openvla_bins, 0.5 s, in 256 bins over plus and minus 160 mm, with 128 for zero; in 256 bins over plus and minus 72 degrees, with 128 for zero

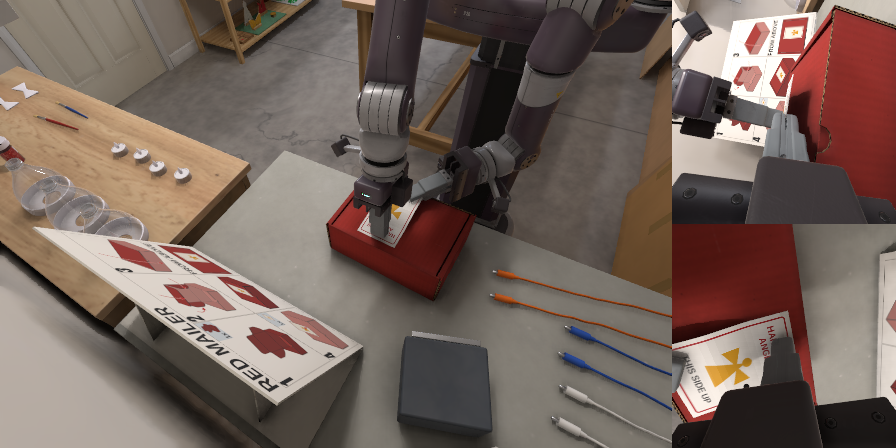R 77 8 622, 5 73 68, -56 59 -59, 0. L 144 -55 657, -92 39 -8, 14 51 85, 0. Base. Camera 615, -8 -59 -80

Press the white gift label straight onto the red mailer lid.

128 131 132 128 128 128 0 128 128 128 128 128 128 41 128 128 128
